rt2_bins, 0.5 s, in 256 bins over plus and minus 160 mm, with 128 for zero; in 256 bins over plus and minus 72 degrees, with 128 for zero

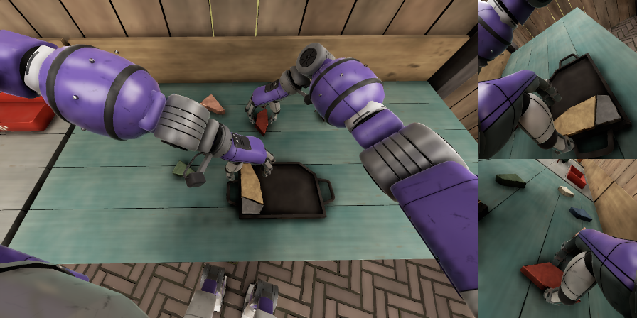R 570 54 21, 0 2 -100, -11 99 2, 37, tips 15 18 124, 24 70 125, 6 69 125, -10 40 66. L 349 46 65, 1 -2 -100, -47 88 -3, 67, tips 15 -5 124, 24 -88 126, 7 -88 125, -10 -41 65. Base. Head 15 60. Camera 151 17 476, 48 13 -86, 26 -97 0

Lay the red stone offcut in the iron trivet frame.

0 128 128 138 128 128 128 203 129 136 127 127 123 127 127 123 127 128 128 123 185 215 136 129 128 138 75 128 128 128 128 128 128 128 128 128 128 128 128 128 128 128 128 128
